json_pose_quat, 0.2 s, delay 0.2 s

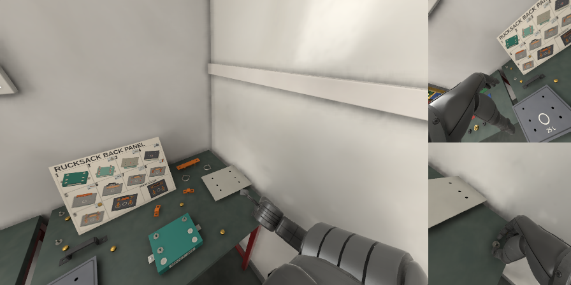R 266 -427 869, 29 7 -96, 23 -97 0, 11, tips 15 28 125, 15 65 126, 7 44 74, -10 40 66, -22 40 59. L 413 327 1140, 0 0 -100, -100 0 0, 96, tips 15 12 123, 21 -106 124, 4 -106 125, -13 -107 122, -28 -104 102. Base. Head -35 33. Camera 62 -51 1496, 69 -48 -54, -57 -82 0
{"right": {"position": [0.266, -0.427, 0.869], "rotation": [0.017, -0.982, -0.114, -0.148], "gripper": 0.011, "thumb": [0.015, 0.028, 0.125], "index": [0.015, 0.065, 0.126], "middle": [0.007, 0.044, 0.074], "ring": [-0.010, 0.040, 0.066], "little": [-0.022, 0.040, 0.059]}, "left": {"position": [0.413, 0.327, 1.140], "rotation": [0.000, 0.707, -0.707, 0.001], "gripper": 0.096, "thumb": [0.015, 0.012, 0.123], "index": [0.021, -0.106, 0.124], "middle": [0.004, -0.106, 0.125], "ring": [-0.013, -0.107, 0.122], "little": [-0.028, -0.104, 0.102]}, "base": [0.000, 0.000, 0.000], "head": [-0.611, 0.575]}

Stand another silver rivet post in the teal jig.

{"right": {"gripper": 0.000, "thumb": [0.015, 0.036, 0.125], "index": [0.016, 0.056, 0.126], "middle": [0.006, 0.044, 0.074]}}
